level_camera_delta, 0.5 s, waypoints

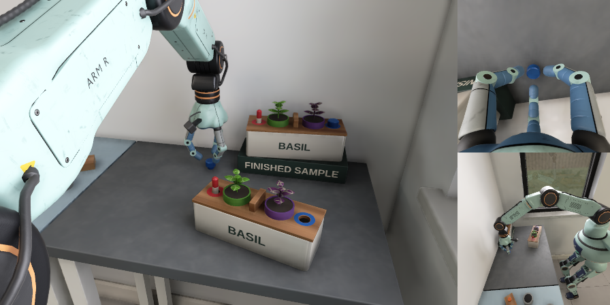R -54 419 763, 0 100 0, -59 0 81, 36, tips 0 -26 146, 23 13 145, -22 13 145. Base. Camera 1261, -1 48 88, 100 1 0

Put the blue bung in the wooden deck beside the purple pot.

R500519500500500500493t500504501i496498501m503498501
